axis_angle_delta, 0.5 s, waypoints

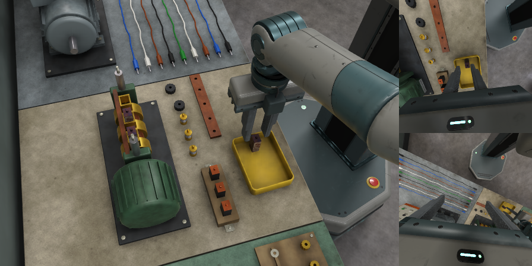R 322 -301 399, 0 0 -100, 0 100 0, 128. L 473 77 80, 0 0 -100, -96 28 0, 32. Camera 809 380 763, -29 -45 -85, -85 52 2

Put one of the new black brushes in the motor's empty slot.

right position: 0.0 0.0 0.0; rotation: -0.85 -0.53 0.04 0.1
left position: 11.1 1.8 0.5; rotation: 0.52 0.74 0.43 0.1; gripper: 3.5
